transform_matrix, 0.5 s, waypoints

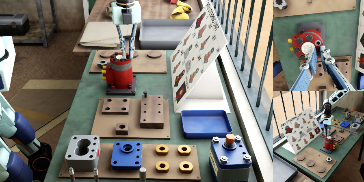R 509 37 969, 0 0 -100, 100 -9 0, 12. Base. Camera 314 -1095 1527, 16 83 -53, 98 -21 -2
matrix: 0.086 0.996 -0.002 0.509 0.996 -0.086 -0.004 0.037 -0.004 -0.002 -1.000 0.969; gripper: 0.012
base: 0.000 0.000 0.000

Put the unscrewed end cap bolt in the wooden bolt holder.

matrix: 0.857 0.515 -0.004 0.513 0.515 -0.857 0.000 0.035 -0.003 -0.002 -1.000 0.969; gripper: 0.027
